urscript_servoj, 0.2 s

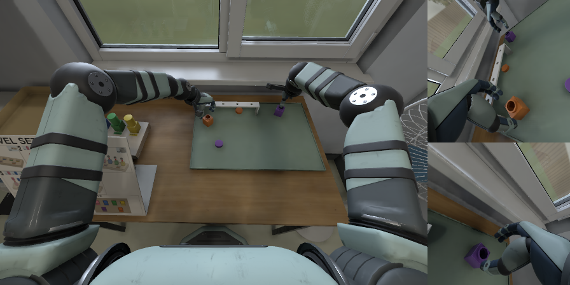R joints 104 20 40 52 44 -2 -19, 695 -315 850, 1 0 -100, 88 -48 1, 50, tips 13 8 105, 20 71 106, 6 71 106, -8 34 56. L joints 112 4 27 71 2 -15 -45, 629 31 846, -1 1 -100, -71 71 1, 50, tips 12 -7 105, 20 -71 105, 6 -70 105, -9 -34 55. Torso joints 679. Base. Head 0 57. Camera 126 -1 1398, 54 0 -84, 0 -100 0
servoj([1.8126, 0.3514, 0.6959, 0.9157, 0.7687, -0.0283, -0.3293]) # right
rq_move(96) # right
set_thumb([0.013, 0.008, 0.105]) # right
set_index([0.020, 0.071, 0.106]) # right
set_middle([0.006, 0.071, 0.106]) # right
set_ring([-0.008, 0.034, 0.056]) # right
servoj([1.9548, 0.0681, 0.4731, 1.2362, 0.0319, -0.2700, -0.7923]) # left
rq_move(95) # left
set_thumb([0.012, -0.007, 0.105]) # left
set_index([0.020, -0.071, 0.105]) # left
set_middle([0.006, -0.070, 0.105]) # left
set_ring([-0.009, -0.034, 0.055]) # left
set_torso([0.679])
set_base([0.000, 0.000, 0.0000])
set_head([-0.0001, 1.0002])

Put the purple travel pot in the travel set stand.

servoj([1.8130, 0.3532, 0.6961, 0.9171, 0.7680, -0.0275, -0.3290]) # right
servoj([1.9496, 0.0705, 0.4715, 1.2405, 0.0275, -0.2581, -0.7951]) # left
rq_move(97) # left
set_thumb([0.013, -0.008, 0.105]) # left
set_middle([0.005, -0.070, 0.105]) # left
set_base([0.000, 0.000, -0.0005])
